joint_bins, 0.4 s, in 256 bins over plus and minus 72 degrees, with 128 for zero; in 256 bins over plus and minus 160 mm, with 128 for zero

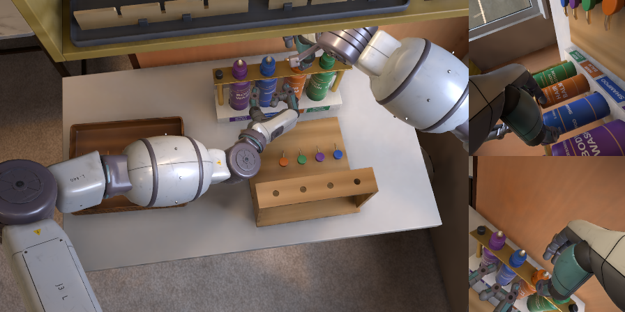R joints 96 42 -66 99 55 -76 41, 825 -142 277, 1 -1 -100, 98 20 1, 45, tips 22 26 153, 30 91 154, 6 91 154. L joints 110 29 -117 108 -23 -44 35, 789 -83 164, 96 0 -26, 0 100 0, 36, tips 22 -19 153, 21 -96 154, 8 -54 93. Torso joints 481. Base. Camera 263 77 1195, 33 -4 -94, -13 -99 0

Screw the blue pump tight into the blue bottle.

130 128 128 124 146 136 95 97 128 128 128 128 128 128 128 128 128 128 128 128 128 128 128 128 76 128 128 128 128 128 128 128 128 128 128 128 128 128
